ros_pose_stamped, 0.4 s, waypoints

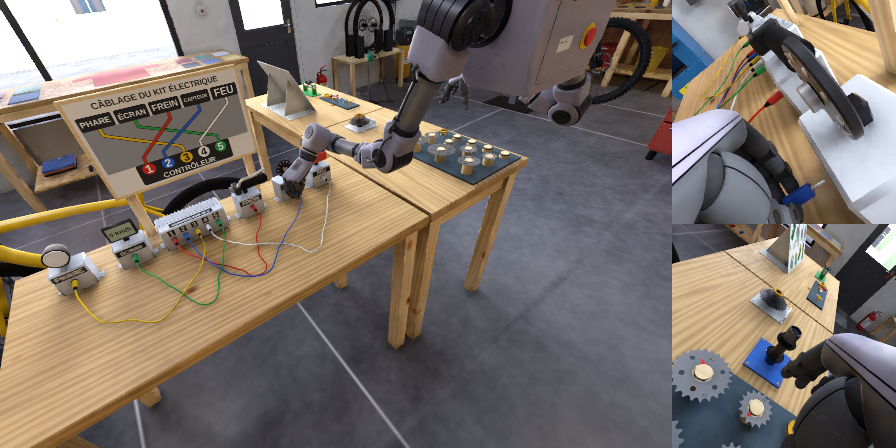R 400 -330 214, 0 2 -100, 100 0 0, 96, tips 15 -12 123, 26 106 124, 5 106 125, -16 106 122, -40 102 103. L 491 393 48, 0 0 -100, 2 -100 0, 7, tips 15 -36 124, 21 -58 125, 5 -57 125, -12 -43 56, -28 -40 51. Base. Camera -397 788 672, 66 -41 -63, -58 -81 -7
right_pose: {position: {x: 0.4002, y: -0.3302, z: 0.2141}, orientation: {x: -0.708, y: -0.706, z: -0.007, w: 0.009}}
right_gripper: {position: 0.0960}
right_thumb: {thumb_x: 0.0151, thumb_y: -0.0122, thumb_z: 0.1230}
right_index: {index_x: 0.0259, index_y: 0.1055, index_z: 0.1244}
right_middle: {middle_x: 0.0050, middle_y: 0.1064, middle_z: 0.1253}
right_ring: {ring_x: -0.0161, ring_y: 0.1063, ring_z: 0.1217}
right_little: {little_x: -0.0397, little_y: 0.1021, little_z: 0.1032}
left_pose: {position: {x: 0.4912, y: 0.3931, z: 0.0482}, orientation: {x: 1.000, y: 0.008, z: -0.001, w: 0.001}}
left_gripper: {position: 0.0066}
left_thumb: {thumb_x: 0.0153, thumb_y: -0.0357, thumb_z: 0.1237}
left_index: {index_x: 0.0214, index_y: -0.0581, index_z: 0.1250}
left_middle: {middle_x: 0.0050, middle_y: -0.0566, middle_z: 0.1246}
left_ring: {ring_x: -0.0118, ring_y: -0.0430, ring_z: 0.0559}
left_little: {little_x: -0.0277, little_y: -0.0400, little_z: 0.0507}
base: {forward: 0.0000, left: 0.0000, turn_left: 0.000}

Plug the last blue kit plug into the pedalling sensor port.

right_pose: {position: {x: 0.4000, y: -0.3303, z: 0.2141}, orientation: {x: -0.708, y: -0.706, z: -0.007, w: 0.010}}
right_thumb: {thumb_x: 0.0150, thumb_y: -0.0120, thumb_z: 0.1231}
right_index: {index_x: 0.0259, index_y: 0.1054, index_z: 0.1244}
right_middle: {middle_x: 0.0050, middle_y: 0.1063, middle_z: 0.1253}
right_ring: {ring_x: -0.0161, ring_y: 0.1062, ring_z: 0.1218}
right_little: {little_x: -0.0397, little_y: 0.1020, little_z: 0.1032}
left_pose: {position: {x: 0.4990, y: 0.3930, z: 0.0480}, orientation: {x: 1.000, y: 0.008, z: 0.001, w: 0.001}}
left_gripper: {position: 0.0000}
left_thumb: {thumb_x: 0.0168, thumb_y: -0.0460, thumb_z: 0.1203}
left_index: {index_x: 0.0214, index_y: -0.0530, index_z: 0.1240}
left_middle: {middle_x: 0.0050, middle_y: -0.0511, middle_z: 0.1221}
left_ring: {ring_x: -0.0117, ring_y: -0.0431, ring_z: 0.0559}
left_little: {little_x: -0.0274, little_y: -0.0397, little_z: 0.0511}
base: {forward: -0.0001, left: 0.0001, turn_left: 0.000}
